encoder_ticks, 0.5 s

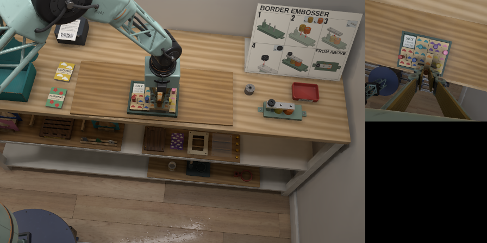R joints 62 53 99 3 31 -58, 406 -702 94, 0 5 -100, -12 -99 -5, 15. Torso joints 284. Base. Camera -320 -619 1375, 44 -11 -89, -14 -99 5
2758,2646,3170,2079,2402,1391,15,284,0,0,2048

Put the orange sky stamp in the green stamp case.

2758,2657,3166,2079,2397,1385,8,284,0,0,2048
